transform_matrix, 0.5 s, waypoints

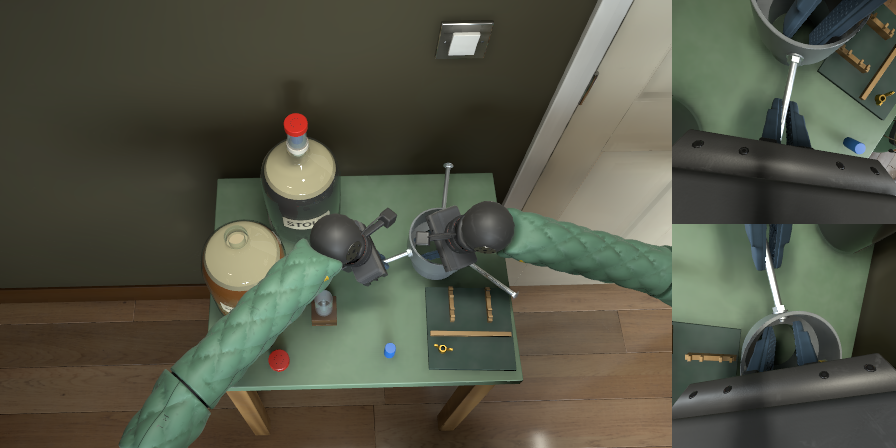R 802 99 95, 30 35 -89, 91 17 37, 24. L 790 189 84, 9 -45 -89, -98 -18 0, 8. Base. Camera 299 372 1297, 44 -8 -90, -19 -98 0
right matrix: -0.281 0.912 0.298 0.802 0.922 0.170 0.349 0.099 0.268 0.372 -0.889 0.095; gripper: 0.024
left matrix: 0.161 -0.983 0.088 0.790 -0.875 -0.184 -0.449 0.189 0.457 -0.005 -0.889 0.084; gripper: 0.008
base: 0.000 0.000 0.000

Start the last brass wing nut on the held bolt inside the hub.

right matrix: -0.330 0.882 0.337 0.772 0.926 0.233 0.298 0.078 0.184 0.410 -0.893 0.151; gripper: 0.046
left matrix: 0.162 -0.983 0.089 0.790 -0.874 -0.184 -0.449 0.189 0.458 -0.005 -0.889 0.084; gripper: 0.000
